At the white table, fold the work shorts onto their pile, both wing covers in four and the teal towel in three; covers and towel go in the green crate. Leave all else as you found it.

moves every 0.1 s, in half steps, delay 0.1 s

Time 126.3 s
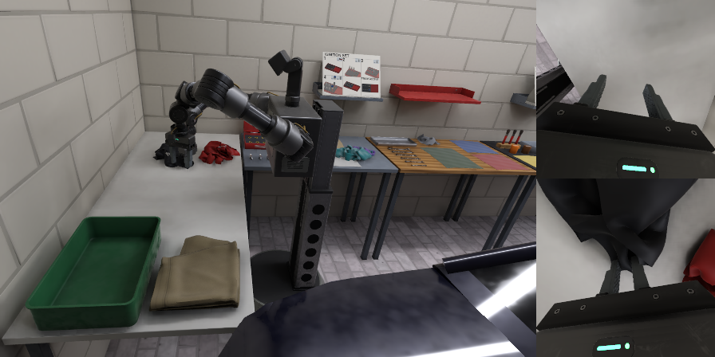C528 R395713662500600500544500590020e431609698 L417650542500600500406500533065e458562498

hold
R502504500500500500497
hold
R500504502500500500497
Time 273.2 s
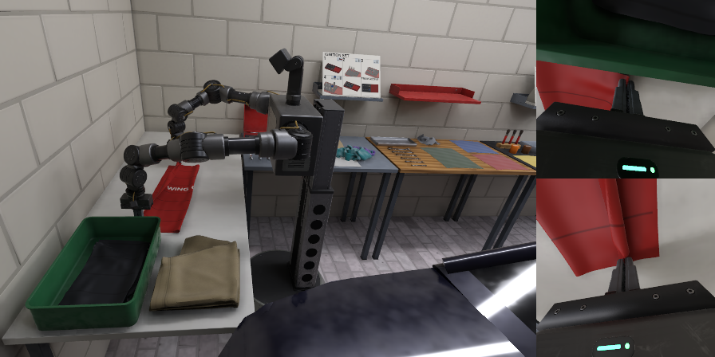C528 R382706660502600500400502495002e428607688 L380705510500600500400500495002e439616507

R496506498500500482500 L500502500500500498500
R496506498500500480500 L500502502
R496506498502500482500 L500500502500498498500
R496504498502500486500 L500500502
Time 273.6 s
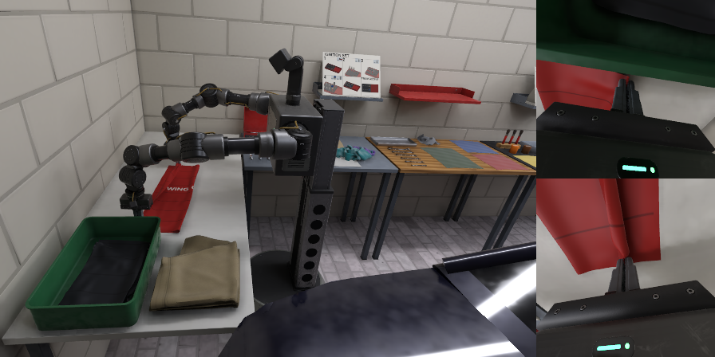C528 R381707659515599501401515495002e425610678 L380706510501600500400501495002e439617509

R496502498500500490500 L500500502500500498500
R498500498500500494500 L502500500
R500500500
hold
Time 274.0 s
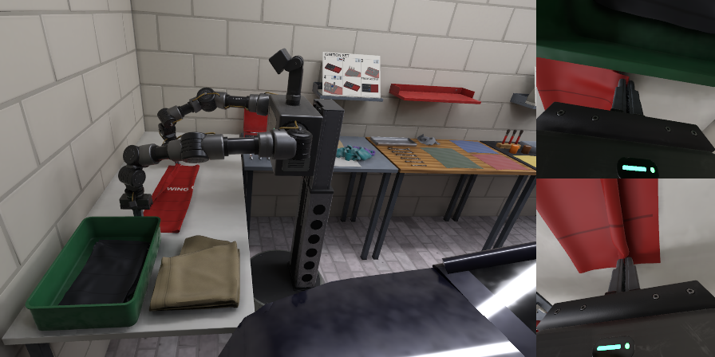C528 R380707659521598501402521495002e423614668 L380706510502600500400502494002e439618511

hold
R500500500500500500532 L500500500500500500532
L500500500
hold
hold
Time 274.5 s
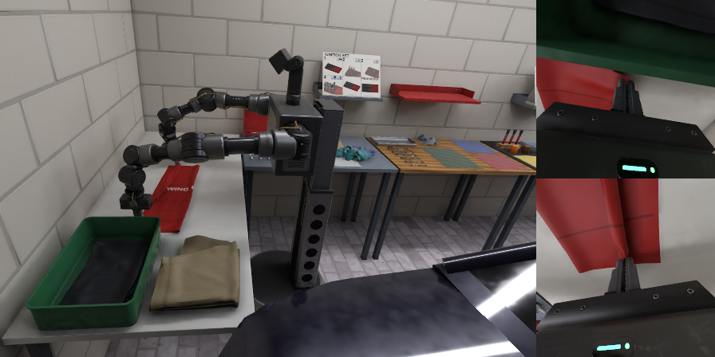C528 R380708659521598501402521495010e423614668 L380706510502600500400502494002e439618511

hold
hold
hold
hold
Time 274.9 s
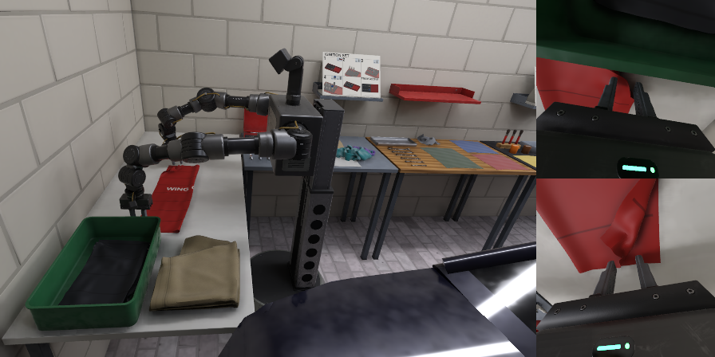C528 R380708659521598502402521495034e423614668 L380706510502600500400502494034e439618511

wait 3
R498500498
R494500498500500502500 L498500500
R488500498 L496498500
R482500500500500504500 L494498500
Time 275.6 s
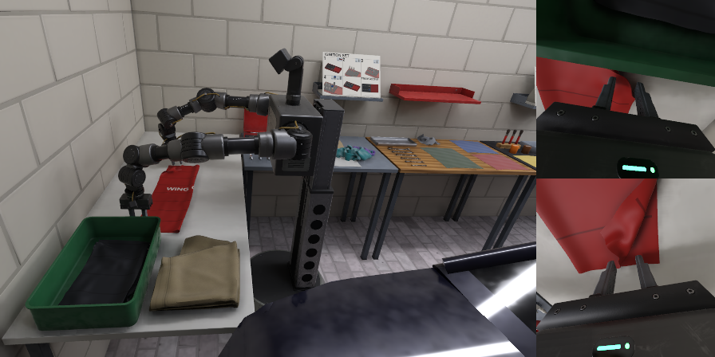C528 R379708659520598502402520495034e423614667 L380706510502600500400502494034e439618512

R478502498500500504500 L494496500500500502500
R474502498500500506500 L492496500
R470502496500500506500 L492492500500500502500
R470500496500500508500 L494490502
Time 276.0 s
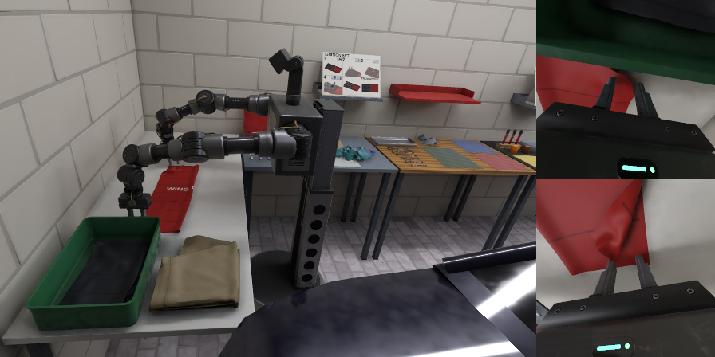C528 R375708658517598501402517495034e422616663 L378705510501600500400501494034e438619514

R470496496500500510500 L496486502500500502500
R472490496500500510500 L498484504500500504500
R474486494500500512500 L498478502500500504500
R476480494500500512500 L500474500500500504500
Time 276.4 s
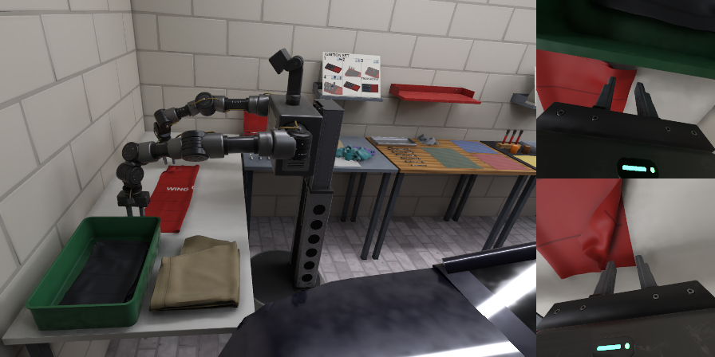C528 R369707657511599501401512495034e422617659 L377703511500600500400500494034e438617513

R480476496498500510500 L500474502498500504500
R484476496498500508500 L498472504500500504500
R488476496500500506500 L498474504
R490478496500500506500 L500478502500500502500
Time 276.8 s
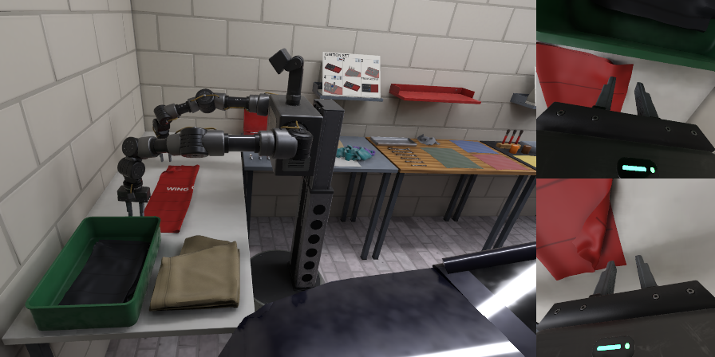C528 R364703656504600500400504495034e422613662 L377697511497600500400497494034e439612508

R494482496500500506500 L502484502
R496486498 L500486500
R500486496500502502500 L502486504500502502500
R504484490498508502500 L508484510498506502500
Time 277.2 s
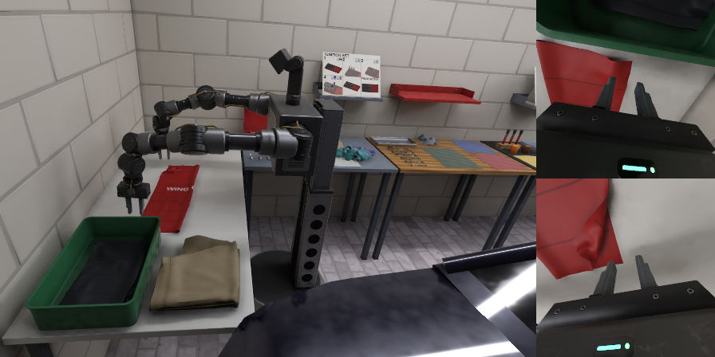C528 R363699655500600500400500495034e422610664 L377693511496600499400496494034e440609506

R510474484498514502500 L514478514498512500500
R512464476498518500500 L518468520498516498500
R516454470496524502500 L524458526496520500500
R520446464494530502500 L530452530494524500500
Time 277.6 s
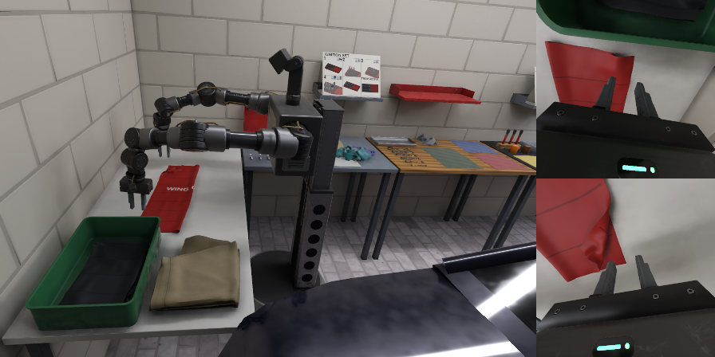C528 R364693652499600499400499504034e423605667 L379689514495600498400495502034e441604503

R522438462494534502500 L532448532494526500500
R522438460494534502500 L532446536494526498500e512442502
R522442460494534502500e510460514 L530448534494526498500e512438508
R520440460494534502500e512450506 L530446534494528498500e514442506
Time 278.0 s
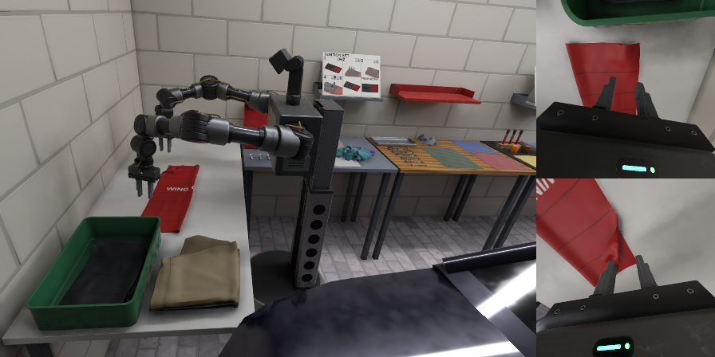C528 R369681644497600496404498527034e425598673 L385678521494600495402496521034e443593501

R522440460494534500500e512450502 L532446534496528498500e514450506
R522440460494534500500e512452500 L532448534496526500500e516444514
R522440460496534502500e512456500 L532448534494526500500e518440518
R522440460496532502500e512458498 L532446534494528498500e516446520
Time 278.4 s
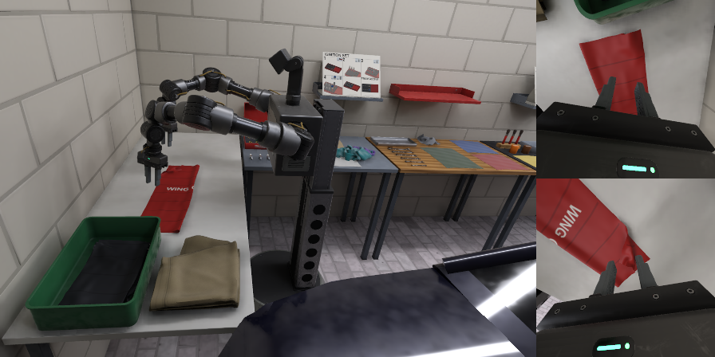C528 R373669636494600493414499551034e427587675 L391667529493599492408497540034e446581503

R520444464494530502500e512458494 L528450534494526498500
R516452468494526502500e514462496 L524458530496522500500
R512462474496522500500e510472492 L518468520498516500500
R510472480498516500500e506480492 L514476514498512500500
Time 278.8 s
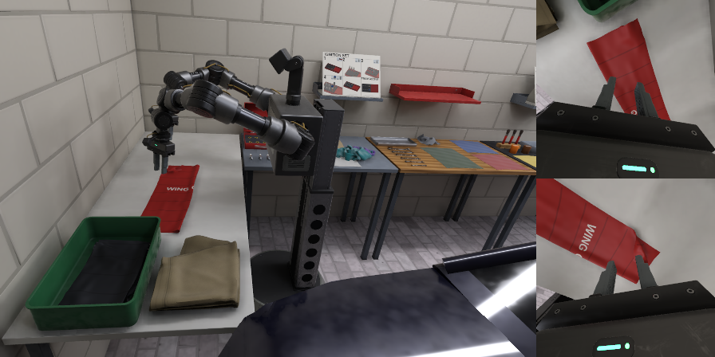C528 R377657628490599491427499569034e430578674 L397656536492599489418499557034e449571506

R506484488500510500500e504486494 L508486508
L502494504
L500498502500500498500
hold
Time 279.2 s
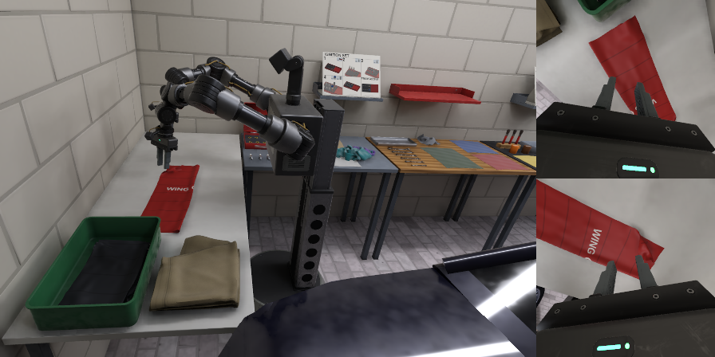C528 R379653626490599491433500574034e431575673 L399653538491599489421500561034e451568507

R500500500
R500500500500500500540e504508500 L502500500500500500540e504506502
R500500496500500500540 L504502504500502502540e506504504
R498504490500504500540 L506506510500506502540e506496506
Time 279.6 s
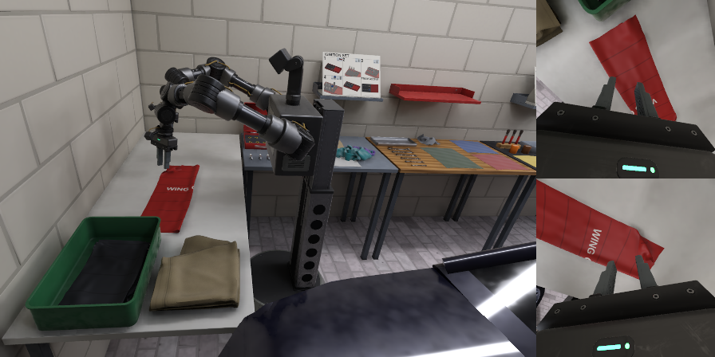C528 R379653626490599491433500574034e431576673 L399653538492599489421501561034e451569508

R494508480500508500540 L510510520498510502540
R494516474500510500528 L514516528498514504500
R490522468500512498500 L518522536498518504500
R488528462500516498500 L522528540498522506500
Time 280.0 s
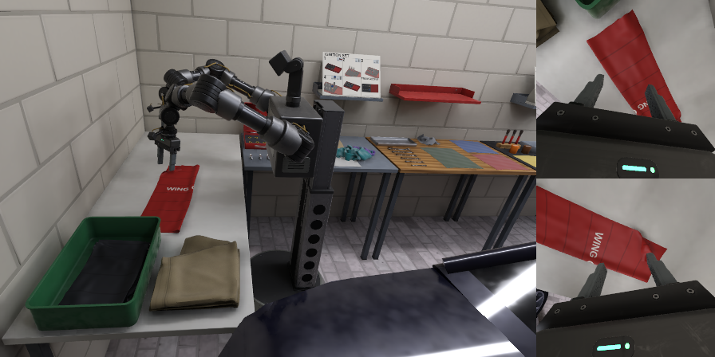C528 R378655622489599492437500578074e430578669 L401655542489599488425500566076e451568509

R488534454500520498500 L524534548496526506500
R486538450500522500500 L524540554496528506500
R486542452502524500500 L524544556496530508500
R488546452502524498500 L524546556496532508500
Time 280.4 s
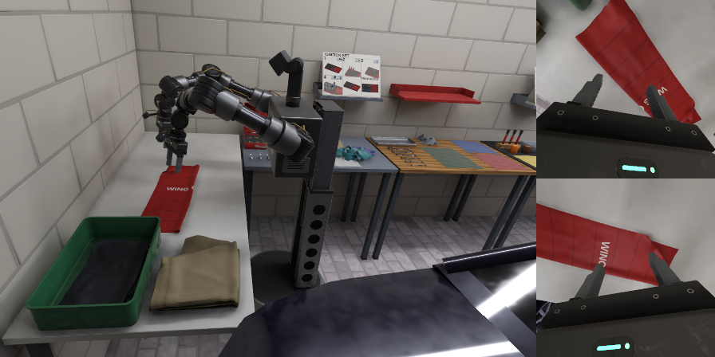C528 R375662613490599493448501585076e427583659 L406662552483598488438499579076e449571513

R492548452500524498500 L522548554496532508500
R494550454500524498500 L518550554496532508500
R494552456500524500500 L516550552496532508500
R496554458502524500500 L514554552496532508500e488526544
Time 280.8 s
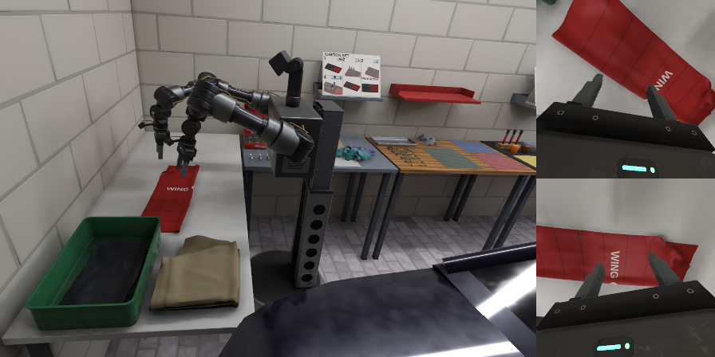C528 R374672603491600496464501593076e425592646 L410672563475596490458499591076e446575521

R500556460502524498500 L510556548496530508500
R502558460500520498500 L508558546498526506500
R502560464500516500500 L506558544500520504500
R504564466500512500500 L504562542500514502500
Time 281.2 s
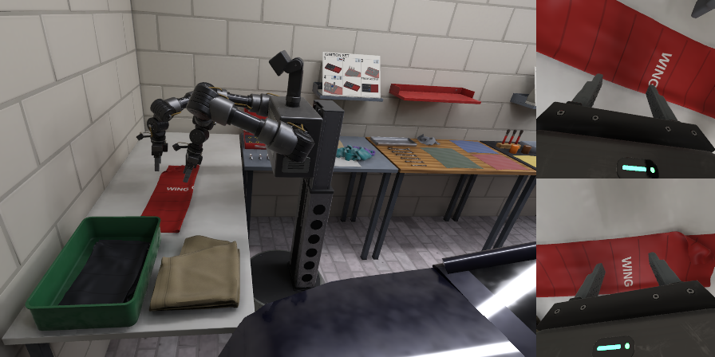C528 R373684594492600498481500598076e425602634 L412684574468595493479500598076e443583530

R504564470500510498500 L504562540500512502500
R502558474500510500500 L504556536500512502500e488558524
R504552476500508500500 L502550528500510502500e486568508
R504544482500506500500 L500544522500508500500e490558506
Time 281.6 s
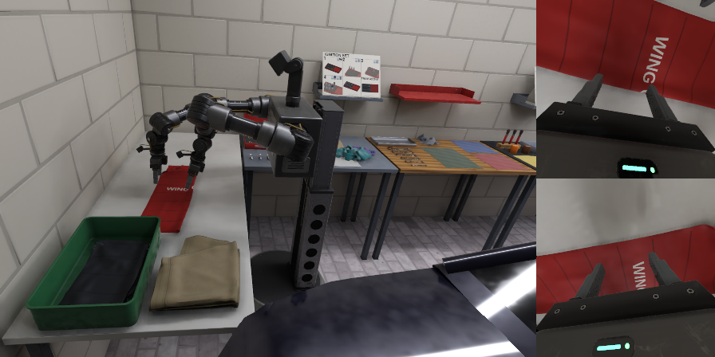C528 R374697588493600499489500599076e427612624 L413697583466594496489500599076e440594537

R502534486500506500500 L500534516500506500500
R500526492 L500524512500504502500
R500514494 L500514508
R502506498
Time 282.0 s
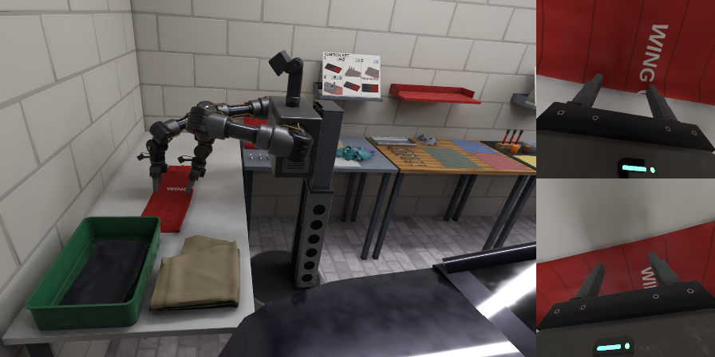C528 R375705584493600499493500600076e430619618 L412705586466594498494500600076e439603539

hold
hold
hold
Le504484510
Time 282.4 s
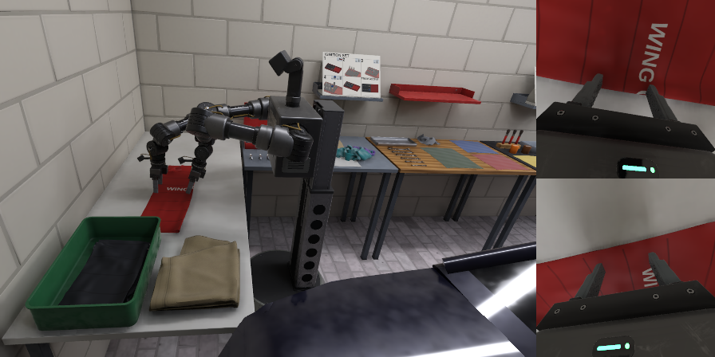C528 R375706584493600499493500600076e430620618 L412706587465594498494500600076e439604540

Le510464524
Le516450538
Le520448544
Le522452546
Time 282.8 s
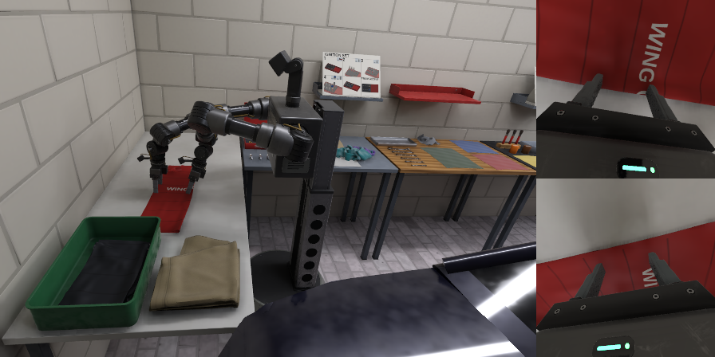C528 R375706584493600499493500600076e430620618 L412706587465594498494500600076e441598545

R500502500 L500502500e518468536
R500506500500502500500 L500506498e506492514
R500512498 L500510500e496512494
R498516498 L498514498e492520488
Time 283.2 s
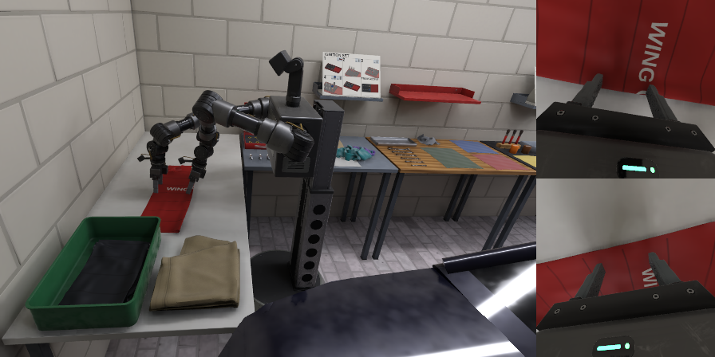C528 R375707584493600499493500600076e430620618 L413706587465594498494500600076e444591552

R500520498 L500520498e490526486
R500520500 L502520500e490528488
R500518500 L502518502500500498500
R500514500 L498514500
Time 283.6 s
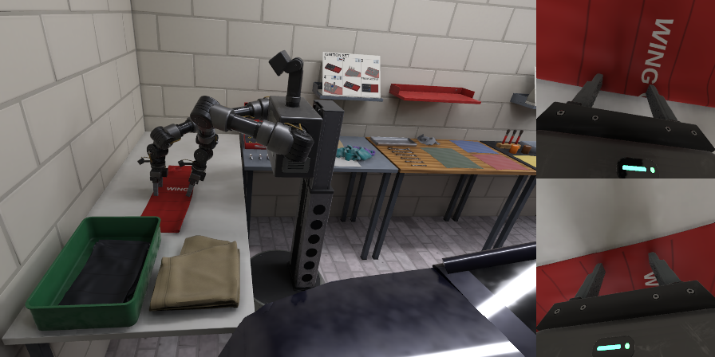C528 R375710584493600499494500600076e431624616 L413710587466594498494500600076e442597549

R500510500 L500510498
hold
L500504500
hold
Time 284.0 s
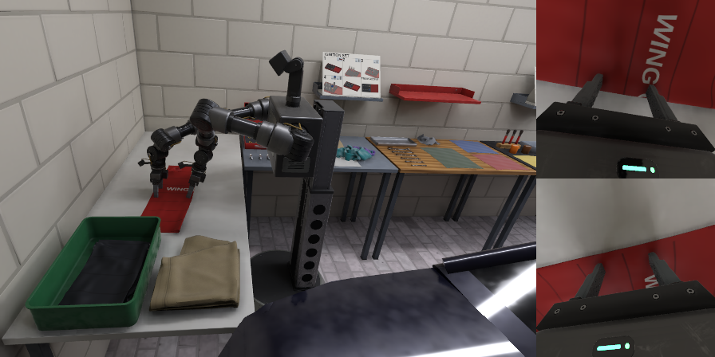C528 R375712584493600499494500600076e432626615 L412712587466594498494500600076e441599549

hold
R500502500500500498497 L500504500500500500497
hold
hold
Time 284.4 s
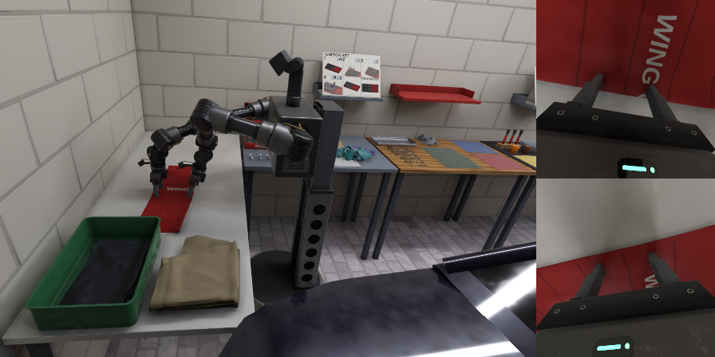C528 R375712584493600499494500600073e432626614 L412712587466594498494500600074e442599549

R498502500500500500497 L500504500500500500497
hold
R500502498500500500497 L500504500500500500497
hold
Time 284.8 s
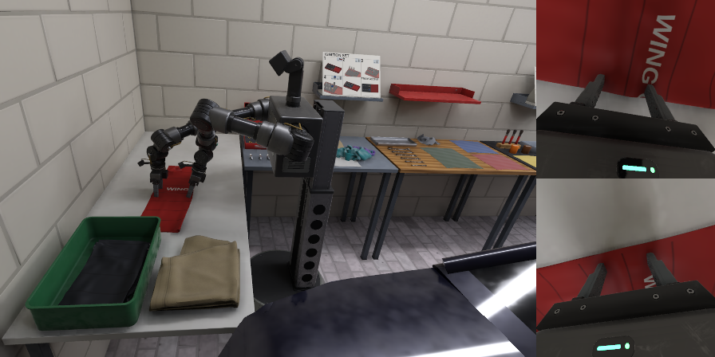C528 R375712584493600500494500600067e433626613 L412712587466594498494500600067e442599549

R500502500500500500497 L500504500500500498497
hold
R500502500500500500497 L500504500500500500497
hold
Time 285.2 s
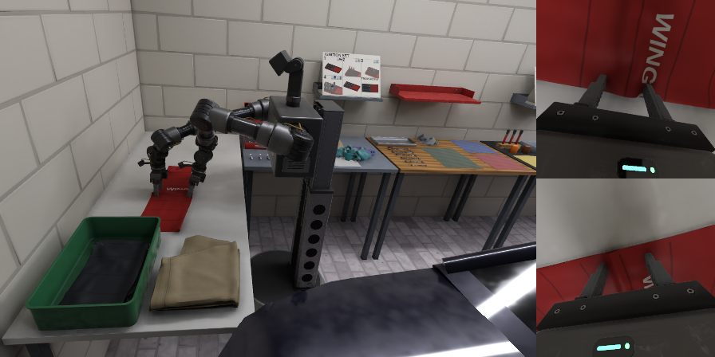C528 R375712584493600500494500600061e432626614 L412712587466594498493500600062e441599549

R498502500500500500497 L500504500500502500497
hold
R500502498500500500497 L500504498500500500497
hold
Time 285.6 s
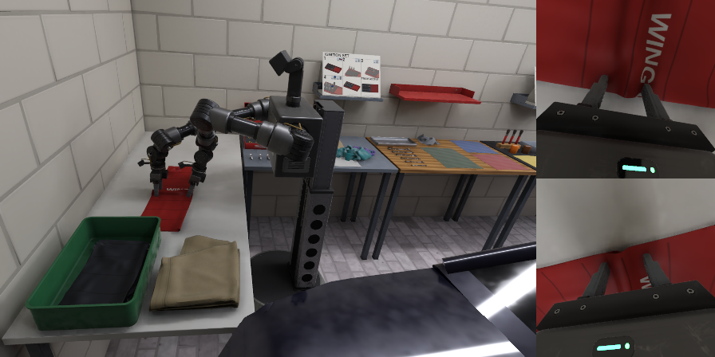C528 R375712584493600500494500600056e433626613 L412712587466594498494500600056e442599549

R500502500500500500497 L500504500500500498497
hold
R500502500500500500497 L500504500500500500497
hold
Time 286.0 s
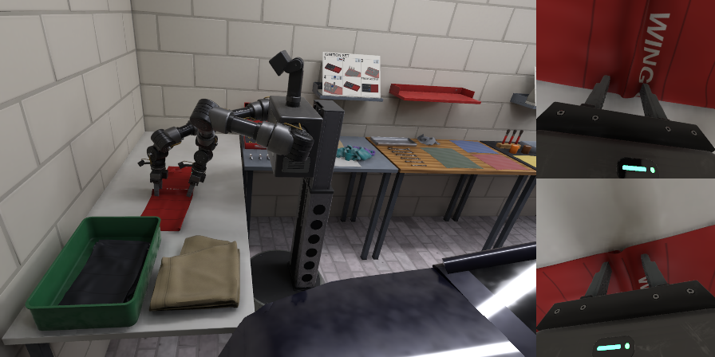C528 R375712584493600500494500600050e432626614 L412712587466594498494500600050e441599549

R498502500500500500497 L500504500500500500497
hold
R500502500500500500497 L500504500500500498497
hold
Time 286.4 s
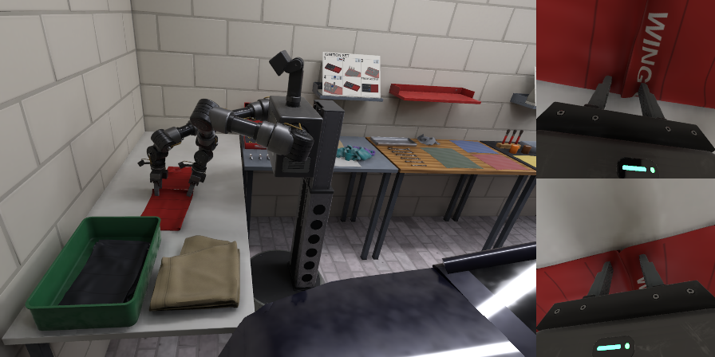C528 R375712584493600500494500600044e433626613 L412712587466594498494500600044e441599549

R500502500500500500497 L500504500500500500497
hold
R498502500500500500497 L500504498500500500497
hold
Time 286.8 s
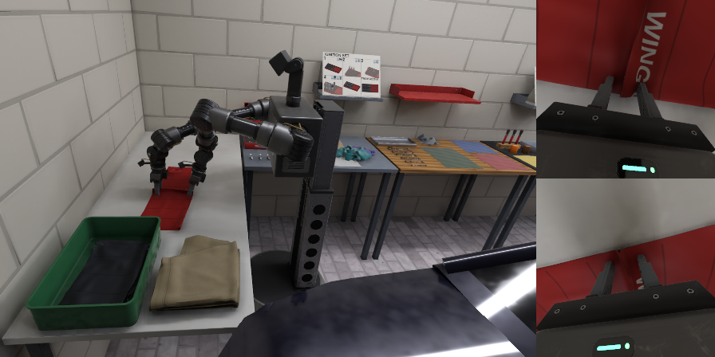C528 R375712584493600500494500600038e432626614 L412712587466594498494500600039e441599549

R500502500500500500497 L500504500500500500497
hold
R500502500500500500497 L500504500500500500497
hold
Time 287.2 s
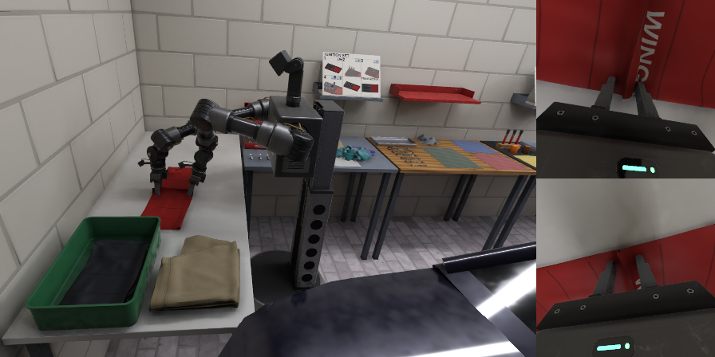C528 R375712584493600500494500600032e432626614 L412712587466594498494500600033e441599549

R498504500500500500497 L500504500500500498497
hold
R500502500500500500497 L500504500500500500497
hold
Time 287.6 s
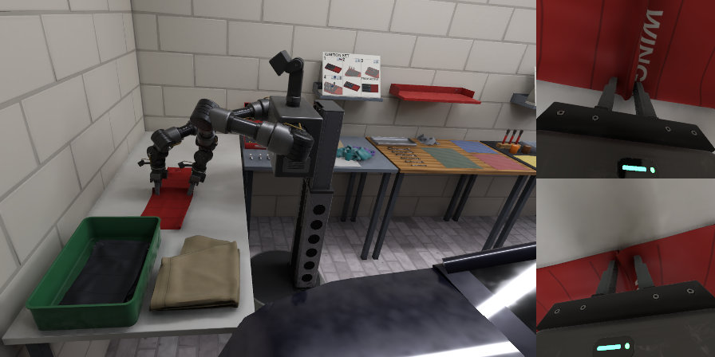C528 R375712584493600500494500600026e432626614 L412712587466594498494500600027e441599549

R498504500500500500497 L500504500500500500497
hold
R500502500500500500497 L500504500500500498497
hold
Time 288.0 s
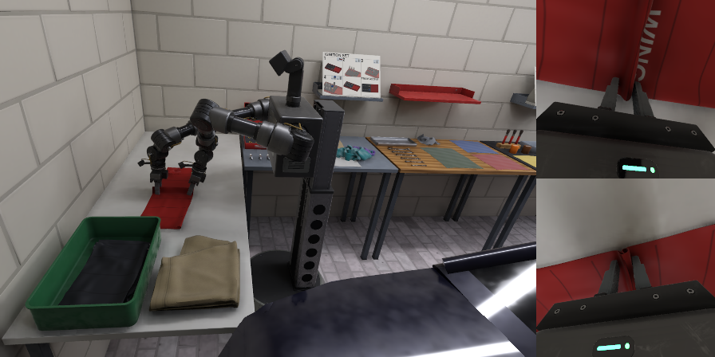C528 R375712584493600500494500600021e433626613 L412712587466594498494500600021e441599549

R498504502500500500497 L500504500500500500497
hold
R500502500500500500497 L500504500500500500497
hold
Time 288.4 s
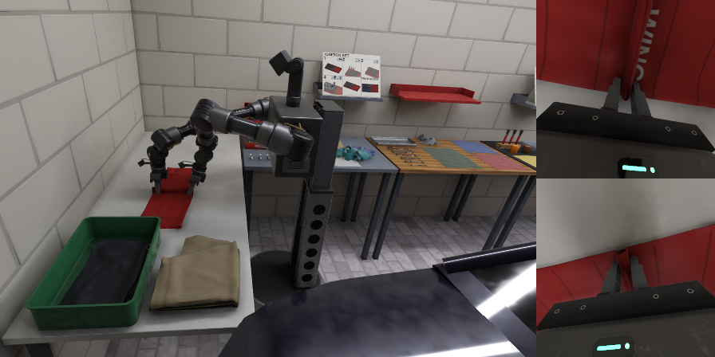C528 R375712584493600500494500600016e432626614 L412712587466594498494500600016e441599549

L500504500500502500497
hold
L500504500500500498497
hold
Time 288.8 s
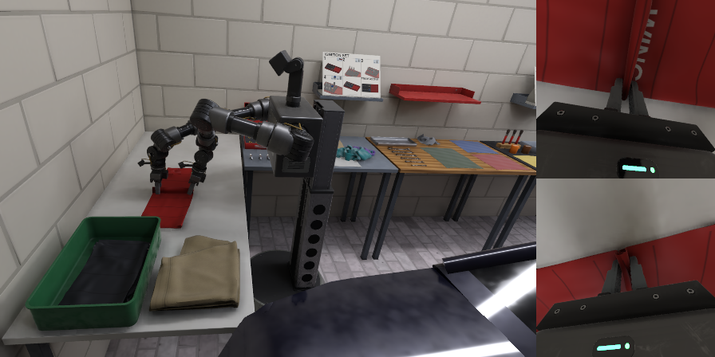C528 R375712584493600500494500600016e432626614 L412712587466594498494500600010e441599549

L500504500500500500497
hold
hold
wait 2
R500502500500500498493 L500502500500500498497
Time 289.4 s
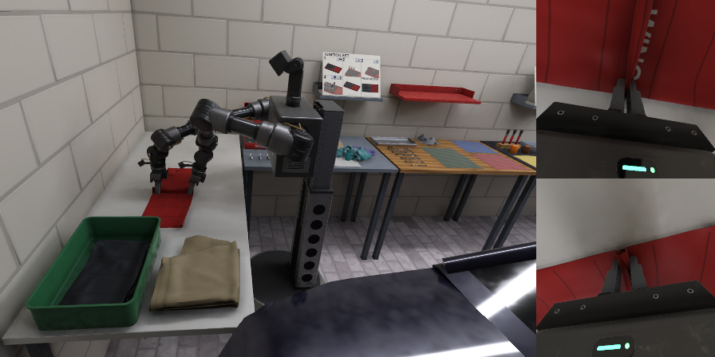C528 R375712584493600500494500600016e432626614 L412712587466594498494500600006e441599549

hold
hold
R500502500 L498500500
L498500500
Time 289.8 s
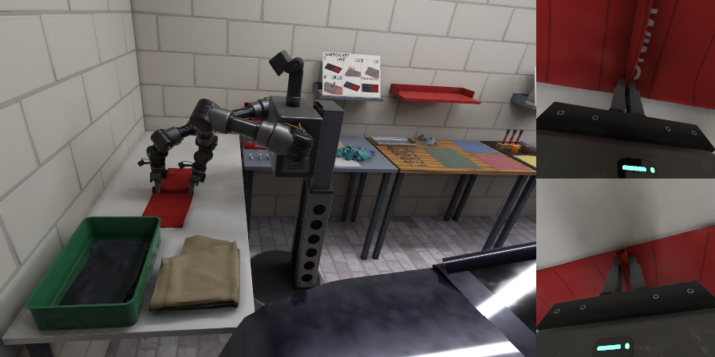C528 R375712584493600500494500600014e433626613 L413712587466594498494500600004e441599549

R500502500500500500495 L498500500500500500504
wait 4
R500498498 L500496500
R500492498 L500492500500498500500e498500492
R502484498500498500500 L500486502e496502486
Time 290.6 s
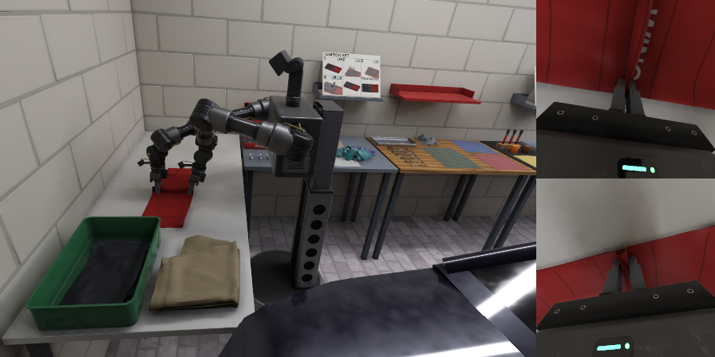C528 R375712584493600500494500600014e433626613 L412711587466594498494500600004e441599549

R502478496500496500500 L498480502500496500500e496500484
R500472498500496500500 L500474502500496500500e496500484
R500468498498494500500 L500470502500494500500e496500482
R500462498498494500500 L500464502500494500500e496500482
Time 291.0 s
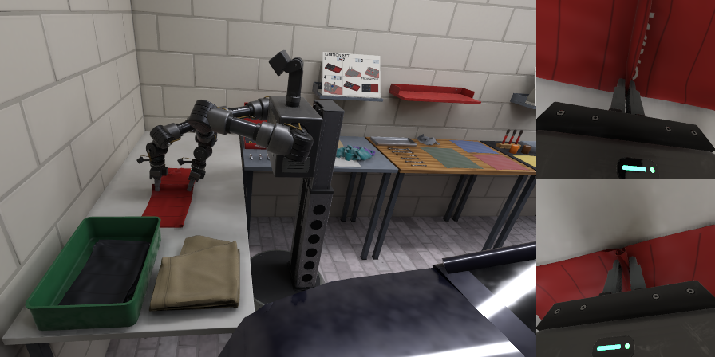C528 R375707583493600500491500600014e432622614 L412707587467594497491500600004e441599546

R502458498498494500500 L500460502500494500500e498494484
R500452498 L498454500498496502500e500488488
R500446498496500502500 L498448500494500506500e502486494
R500440496492500504500 L496442498492500506500
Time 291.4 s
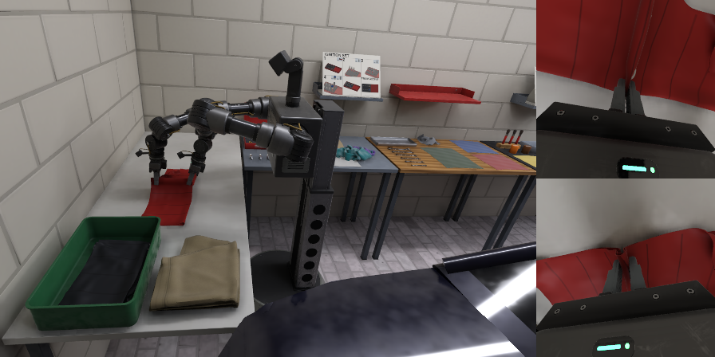C528 R375698583493600498488501599014e429615618 L412697587466594495488501599004e440597542

R496434498492500504500 L496436498492500506500
R496432500492500504500 L498432498492500506500
R498434498492500504500 L498434496492500506500e520442516
R498434496492500504500 L496434496492500506500e524440518
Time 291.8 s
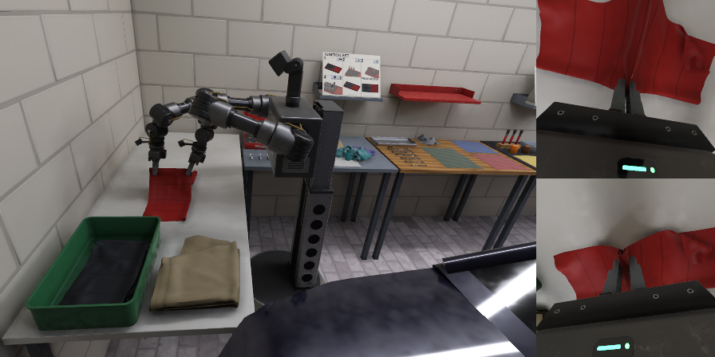C528 R374684583489599492488507599014e427605627 L411684587461592490488505599004e442589542

R496434496492500504500 L496434496490502506500
R494434498492500504500 L498434496490502506500
R494432498492500504500 L496432496492500506500
R496434496492502506500 L494434496492500508500e534440518
